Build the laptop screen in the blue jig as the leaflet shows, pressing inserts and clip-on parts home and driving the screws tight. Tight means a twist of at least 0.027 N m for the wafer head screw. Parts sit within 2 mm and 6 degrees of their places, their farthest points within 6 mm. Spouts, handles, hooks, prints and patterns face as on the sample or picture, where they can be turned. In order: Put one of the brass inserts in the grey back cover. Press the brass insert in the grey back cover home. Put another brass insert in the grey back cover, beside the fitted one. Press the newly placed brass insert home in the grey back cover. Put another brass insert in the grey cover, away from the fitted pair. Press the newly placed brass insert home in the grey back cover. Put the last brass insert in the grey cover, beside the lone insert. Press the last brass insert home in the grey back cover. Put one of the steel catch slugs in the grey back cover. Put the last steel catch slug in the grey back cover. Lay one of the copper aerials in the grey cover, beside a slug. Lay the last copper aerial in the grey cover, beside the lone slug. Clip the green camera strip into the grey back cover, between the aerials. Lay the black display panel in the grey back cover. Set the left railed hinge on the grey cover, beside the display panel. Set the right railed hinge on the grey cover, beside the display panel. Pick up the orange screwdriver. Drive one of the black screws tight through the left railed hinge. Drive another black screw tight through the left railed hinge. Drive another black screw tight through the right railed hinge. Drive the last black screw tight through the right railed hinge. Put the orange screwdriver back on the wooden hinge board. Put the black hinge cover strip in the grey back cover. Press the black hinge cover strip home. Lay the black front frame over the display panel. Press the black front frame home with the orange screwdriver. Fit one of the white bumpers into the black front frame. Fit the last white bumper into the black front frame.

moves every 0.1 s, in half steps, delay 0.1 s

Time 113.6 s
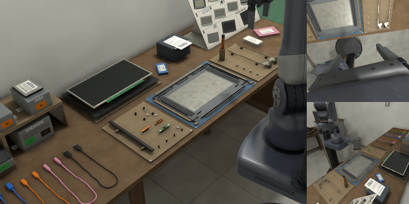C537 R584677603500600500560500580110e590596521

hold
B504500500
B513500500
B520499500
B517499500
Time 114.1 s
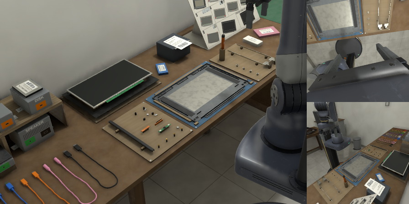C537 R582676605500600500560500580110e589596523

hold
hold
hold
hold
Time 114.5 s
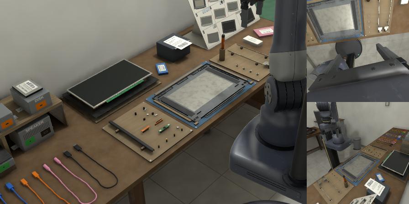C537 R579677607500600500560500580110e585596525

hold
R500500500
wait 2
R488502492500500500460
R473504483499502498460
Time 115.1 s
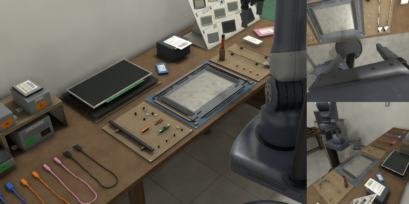C537 R579677607500600500560500580110e585596525

R454508474497504497460
R437512466497504497460
R423514459496504495460
R417516453496504495460
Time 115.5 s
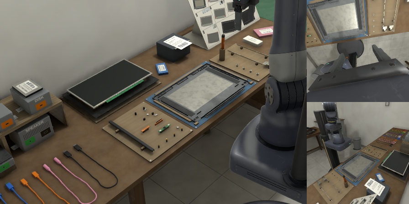C537 R570679602502600498562500578082e584596523

R412518453496504495460
R411518451494504496460
R411516451494506496460
R412516453495506498468
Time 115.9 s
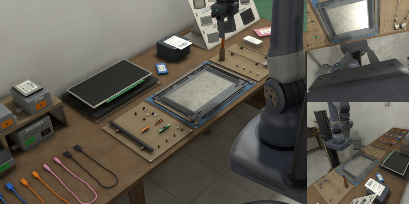C537 R551682591506600495565500576046e580596521

R411518451495504498500
R413518450496504495500
R412516453496506495500
R412516453494506496500
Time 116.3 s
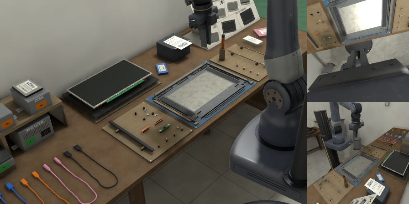C537 R532686581510599492567500574014e574597523

R414518452494504496500
R414518452494504496500
R425514458495504498500
R437512466497504499500
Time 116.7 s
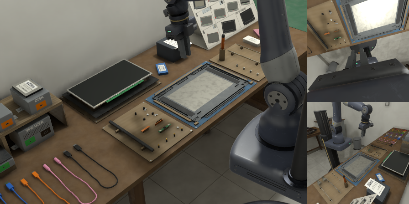C537 R513690570514598487570499571014e564599526

R455508476497504499500
R474504485
R491502493
hold
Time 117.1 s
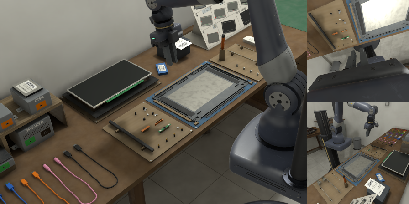C537 R502692564515598485572500569014e557602527

R500498500
hold
hold
R503508501e500510500
R503524501e500526500
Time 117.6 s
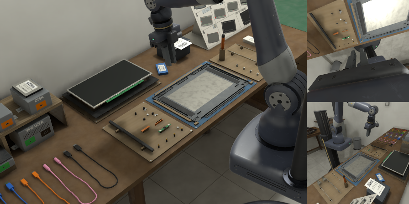C537 R501692564514598485572500569014e557602527

R502540499e498540501
R502550499e496544502
R502548499e496544502
R503546501e498544501
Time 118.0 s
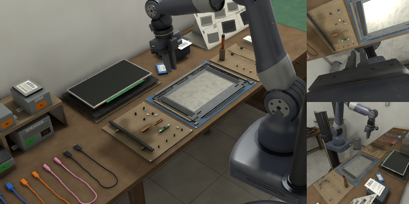C537 R501700564514598485572500569014e556609527

R502542499e500542500
R502534499e502540499
R502516499e503530497
hold
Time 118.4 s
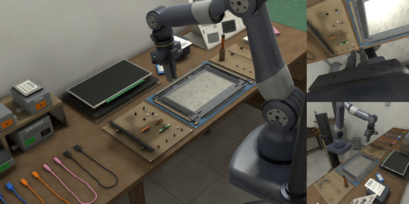C537 R501710564514598485572500569014e556618527

hold
hold
hold
hold
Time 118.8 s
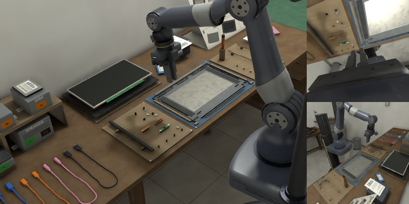C537 R502710564514598485572500569014e557620527

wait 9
R507508495502510499500
R509520490504520500500
R512532482505532502500
R515540478507542501500
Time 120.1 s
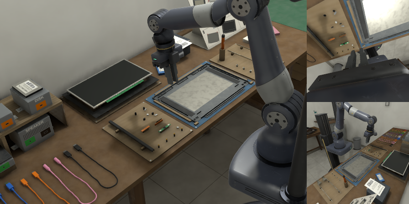C537 R502712563513598486577499564014e558620527

R516544476510546502500
R515546474510548502500
R516546476510550502500
R516548476509548500500
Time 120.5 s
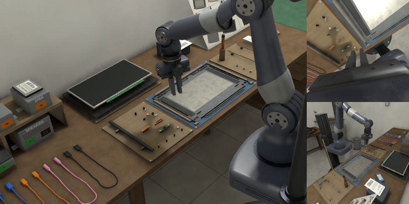C537 R505722558508599488594497535014e560618524

R516546476508548503500
R516546476508548503500
R516546476510548502500
R514546477509548500500
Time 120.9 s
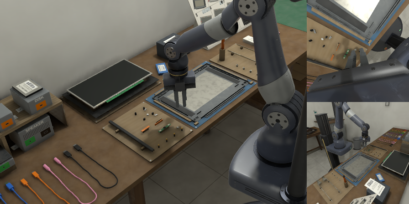C537 R509732552502600493600497498014e561618522

R513542479509548500500
R510538483507544501500
R507542486505528502500
R507548491
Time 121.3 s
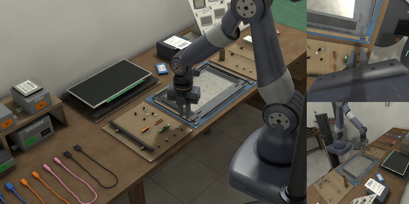C537 R511742548501600499593499464014e558618522

R505540496
R502526499
R501514502
R502508499
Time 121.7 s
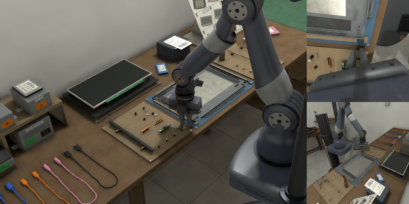C537 R512750546500600500592500460014e553621524

R502504499
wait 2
R502492499
R499480498
R492468491
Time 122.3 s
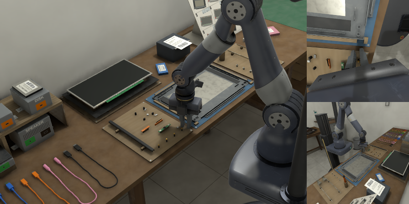C537 R512751546500600500592500460014e553621524

R485468480
R486482482
R491500489
R495506493
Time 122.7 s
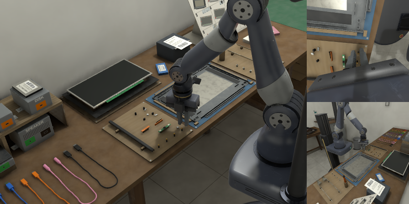C537 R509745543500600500592500460014e556619521

R499502498
hold
hold
hold
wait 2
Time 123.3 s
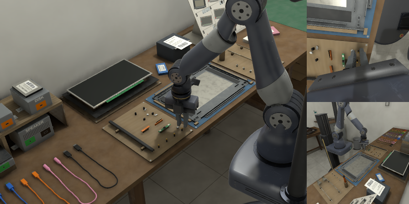C537 R509746543500600500592500460014e555619521

R501508502
R503514501500500500496
R502510499
R502502499500500500497
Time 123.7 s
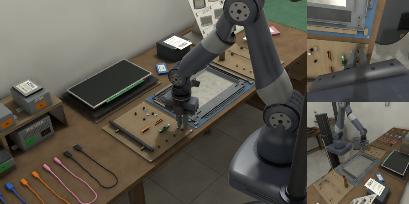C537 R509748543500600500592500460010e554620522

hold
R501500502500500500497
hold
hold
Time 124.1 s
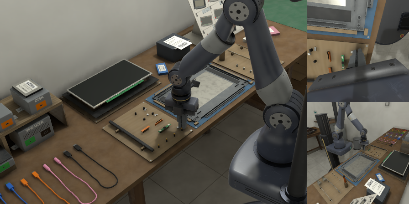C537 R509748543500600500592500460004e553620522

R502500499
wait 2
R502494499
R503488501
R508486508500504500500
R515488515500510500500
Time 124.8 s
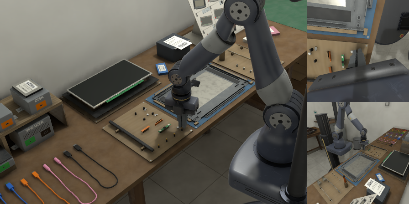C537 R509747543500600500592500460004e554620521

R526492526500520500500
R536496537500528500500
R541498543500532500500
R541500545500532500500
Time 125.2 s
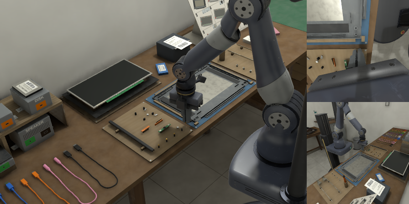C537 R514745548500600500585500448004e558619523

R537502541500530500500
R531504532502528499500
R520512520502516499500
R511516510
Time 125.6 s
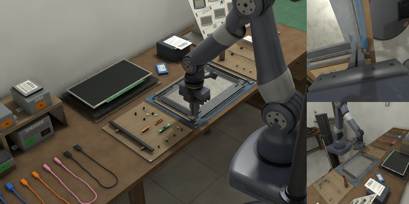C537 R521745557500600500571500430004e561618526

R504512505
hold
hold
hold
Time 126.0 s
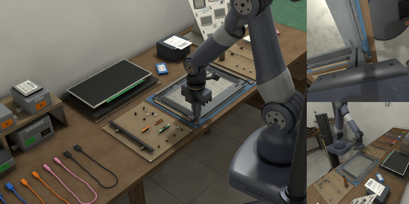C537 R523748558500600500570500428004e560619528

R502498499
hold
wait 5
R497504497
R496510495
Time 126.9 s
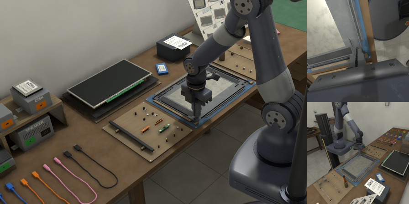C537 R523748558500600500570500428004e560619528

R497508497
R499504498
R500504500
hold
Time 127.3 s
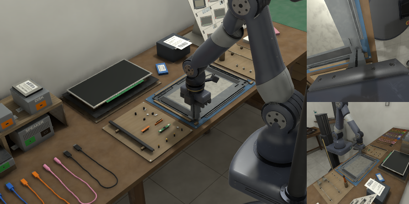C537 R522750557500600500570500428004e558620528

hold
hold
R502500499500500500510
R502500499500500500506
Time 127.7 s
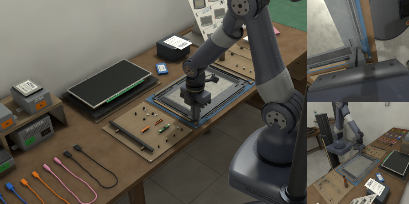C537 R522750557500600500570500428004e558620529

hold
hold
R501496502500500500497
R501492502
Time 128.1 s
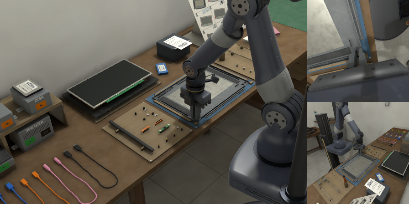C537 R522750557500600500570500428005e558620529

R500492500503500497497
R502494499509500492500
R503496501517500484500
R503496501521500478500
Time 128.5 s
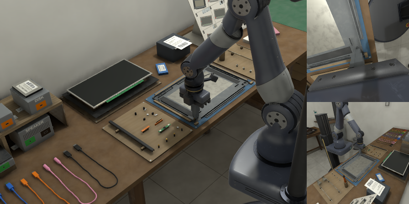C537 R522749557505600505570500428000e558620527

R501496502524500474500
R503496501525502472500
R503496501522502475500
R500498500518500481500
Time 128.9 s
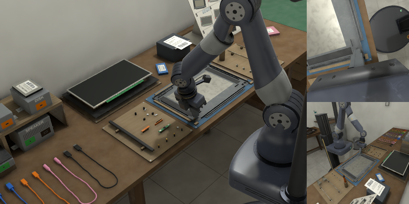C537 R522748558524595522569499428000e551621524

R500498500512500488500
hold
hold
hold
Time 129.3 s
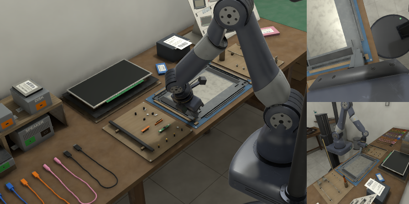C537 R522748558531591529569500428000e547623523

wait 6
R503504501
R504508498
R504508498
R502508499
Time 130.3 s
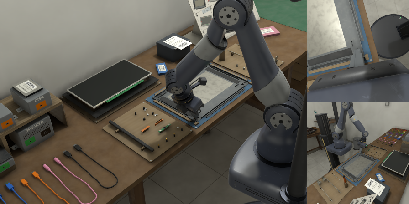C537 R522749558531591529569500428000e546624523

R503508501
R503510501
R503514501
R502514499
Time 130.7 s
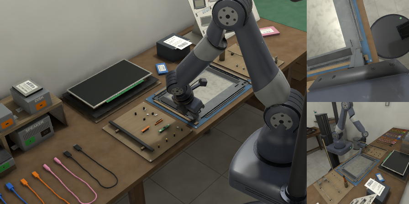C537 R523749558531591529569500428000e546624523

hold
hold
R502502499
R499490498498498501514
R488482488493492505500
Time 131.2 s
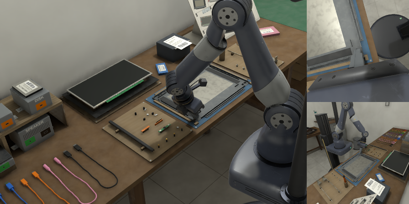C537 R522749557531591529569500428000e546624523

R475482474489488509500
R465488460483484512500
R458492453480480515500
R454494450479476516500
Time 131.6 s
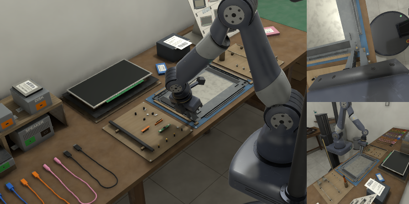C537 R518746552524594524575498434014e549622520

R454496450479476516500
R455496452479478516500
R457496451479478516500
R462496458480478513500
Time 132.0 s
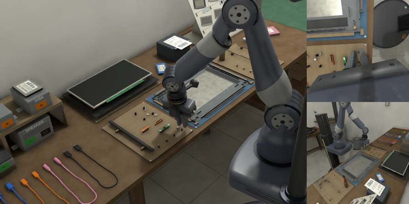C537 R508745541509599512586498448014e552620518

R469498468481480512500
R479502476489488509500
R487508486
R495506493498500501500
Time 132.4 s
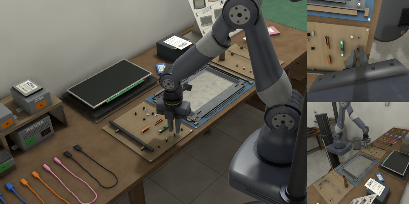C537 R501745534500600501592500460014e551620517

R499502498
hold
hold
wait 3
R503508501
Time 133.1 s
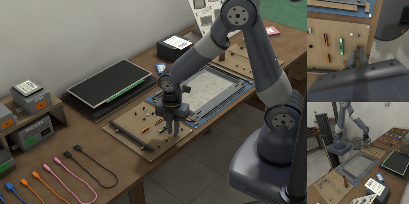C537 R500746533500600500592500460014e550621517

R504514500500500500496
hold
R500502500500500500497
hold
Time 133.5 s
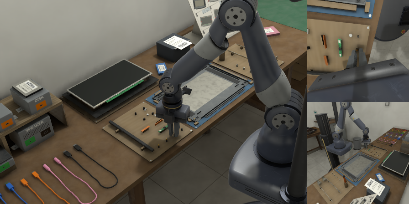C537 R500748533500600500592500460010e549621518

R503500501500500500497
hold
hold
R502498499500500500506
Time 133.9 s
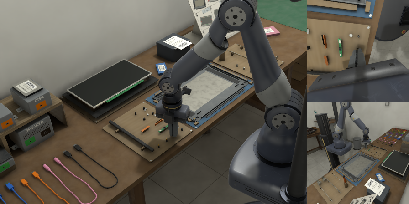C537 R500748533500600500592500460003e549621518

hold
hold
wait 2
R503494501
R503488503
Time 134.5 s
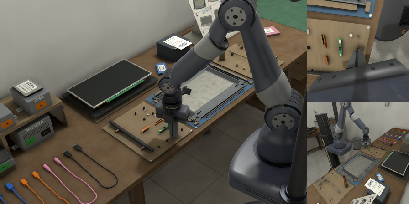C537 R500748533500600500592500460004e549621518

R512484512500506500500
R524488525500512500500
R541494543500520500500
R555498561500526500500
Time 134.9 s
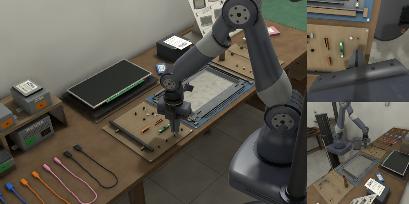C537 R502745535500600500590500456004e552620518

R566498572500532500500
R570500576500534500500
R564500568502532499500
R552504554502526499500
